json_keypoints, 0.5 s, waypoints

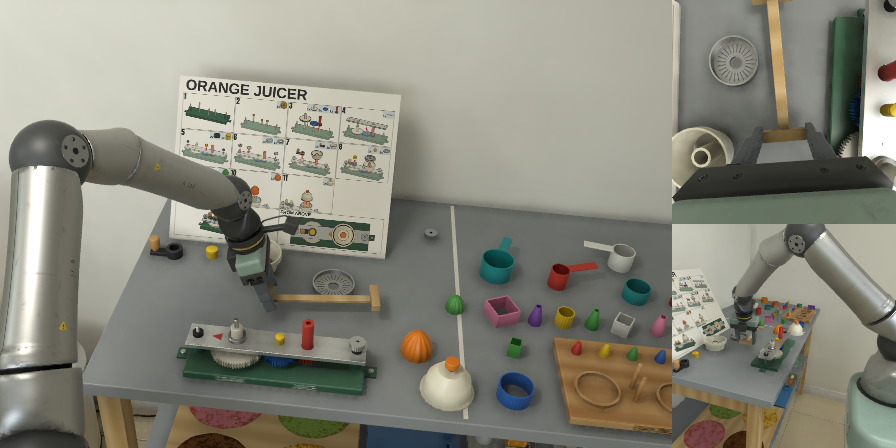R 579 -185 50, 4 -31 -95, -99 -12 0, 59. Base. Camera -473 -351 990, 81 4 -59, 9 -99 5
{"arm": {"points": [574.5, -148.4, 163.9, 618.2, -180.5, 49.8, 539.7, -190.2, 49.9]}, "base": [0.0, 0.0, 0.000]}

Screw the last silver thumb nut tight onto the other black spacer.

{"arm": {"points": [637.3, -315.8, 164.3, 689.6, -320.3, 50.3, 633.8, -368.2, 50.3]}}
